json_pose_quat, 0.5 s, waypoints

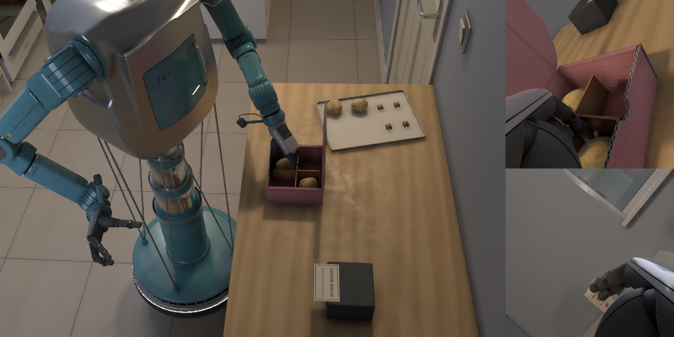R 223 -376 137, 98 12 15, 11 -99 8, 96, tips 15 -12 123, 21 106 124, 4 106 125. L 371 124 27, -1 -5 -100, -98 19 0, 33, tips 14 -13 124, 16 -77 125, 6 -44 65. Base. Camera 987 -801 1309, -41 51 -76, 82 57 -5
{"right": {"position": [0.223, -0.376, 0.137], "rotation": [0.018, -0.650, -0.065, -0.757], "gripper": 0.096, "thumb": [0.015, -0.012, 0.123], "index": [0.021, 0.106, 0.124], "middle": [0.004, 0.106, 0.125]}, "left": {"position": [0.371, 0.124, 0.027], "rotation": [0.021, 0.638, -0.770, 0.017], "gripper": 0.033, "thumb": [0.014, -0.013, 0.124], "index": [0.016, -0.077, 0.125], "middle": [0.006, -0.044, 0.065]}, "base": [0.000, 0.000, 0.000]}

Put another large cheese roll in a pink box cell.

{"left": {"position": [0.369, 0.132, 0.078], "thumb": [0.015, -0.014, 0.124], "index": [0.016, -0.079, 0.125], "middle": [0.006, -0.043, 0.070]}}
